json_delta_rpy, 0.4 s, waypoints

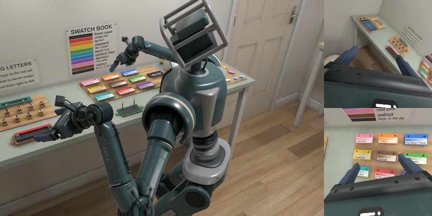R 526 -341 148, 57 -14 -81, -29 -96 -3, 110. L 367 429 315, 88 0 -48, 9 -98 17, 110. Base. Camera -222 1080 934, 27 -79 -54, -93 -37 7

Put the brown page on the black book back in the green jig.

{"right": {"position": {"x": 26.0, "y": -41.2, "z": -46.4}, "rotation": {"roll": -1.7, "pitch": 2.7, "yaw": -16.0}}, "left": {"position": {"x": 0.1, "y": 0.0, "z": -0.1}}, "base": {"forward": -0.2, "left": -0.2, "turn_left": 0.0}}
